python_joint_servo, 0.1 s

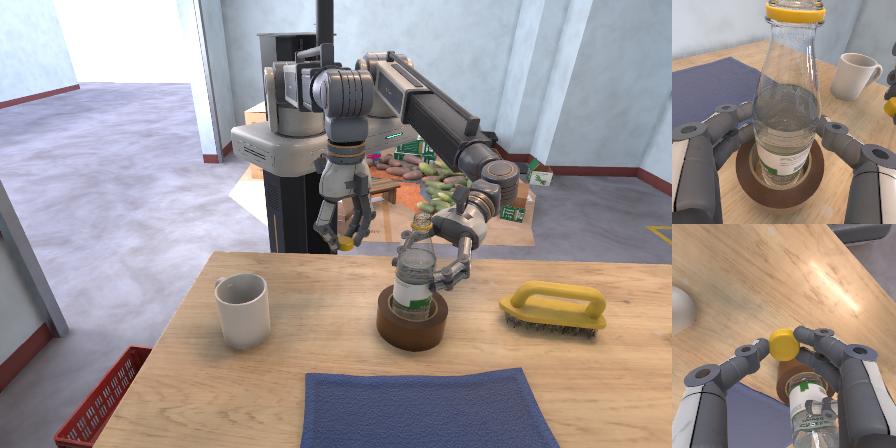R joints 29 96 82 0 -96 -116, 486 -413 124, 0 1 -100, 6 100 1, 22, tips 0 -21 145, 12 17 146, -12 18 146. L joints -29 80 245 73 -59 0, 621 -380 116, 0 -94 -34, -100 0 0, 52, tips 0 36 145, 12 -33 146, -12 -33 146. Torso joints 687. Camera 888 -802 462, -65 59 -48, 67 74 0
right.servo_j([0.509, 1.677, 0.082, 0.004, -1.682, -2.016])
right.gripper.move(0.022)
right.move_thumb(0.000, -0.021, 0.145)
right.move_index(0.012, 0.017, 0.146)
right.move_middle(-0.012, 0.018, 0.146)
left.servo_j([-0.510, 1.395, 0.245, 1.270, -1.038, -0.001])
left.gripper.move(0.052)
left.move_thumb(0.000, 0.036, 0.145)
left.move_index(0.012, -0.033, 0.146)
left.move_middle(-0.012, -0.033, 0.146)
torso.move(0.687)

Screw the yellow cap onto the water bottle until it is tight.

right.servo_j([0.490, 1.773, 0.102, 0.011, -1.776, -2.275])
right.gripper.move(0.007)
right.move_thumb(0.000, -0.002, 0.137)
right.move_index(0.012, 0.003, 0.141)
right.move_middle(-0.012, 0.005, 0.141)
left.gripper.move(0.037)
left.move_thumb(0.000, 0.018, 0.141)
left.move_index(0.012, -0.018, 0.143)
left.move_middle(-0.012, -0.019, 0.143)
